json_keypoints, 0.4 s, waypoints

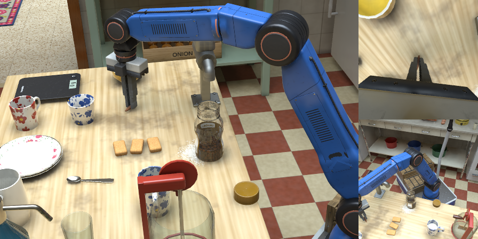R 456 -809 18, 0 0 -100, -13 99 0, 8. Camera 1529 319 946, -64 -55 -54, -63 78 -5
{"arm": {"points": [455.5, -809.6, 138.5, 457.5, -823.4, 18.5, 453.8, -795.5, 18.5]}}

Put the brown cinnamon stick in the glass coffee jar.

{"arm": {"points": [481.3, -764.6, 188.7, 471.7, -779.4, 69.3, 467.0, -754.4, 69.3]}}
